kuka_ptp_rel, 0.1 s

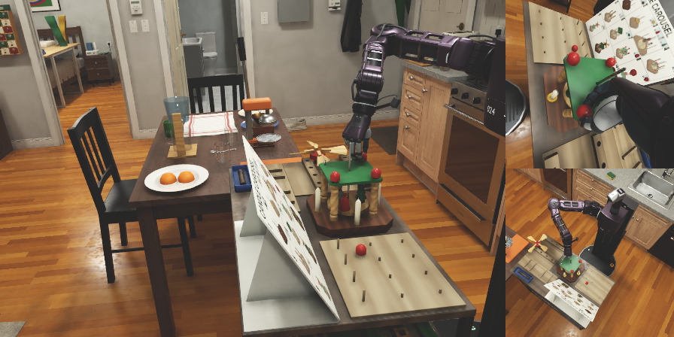R joints 106 54 -120 124 78 -52 30, 414 -140 166, -20 -18 -96, 71 65 -27, 19, tips 12 23 104, 19 55 105, 5 55 105, -8 36 47, -18 35 43. Torso joints 756. Base. Camera 792 913 617, -5 -91 -40, -100 8 -5

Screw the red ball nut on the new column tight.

PTP_REL {A1 -0.69, A2 -0.97, A3 0.77, A4 1.36, A5 -3.30, A6 -5.21, A7 15.44}
GRIP(4.0)
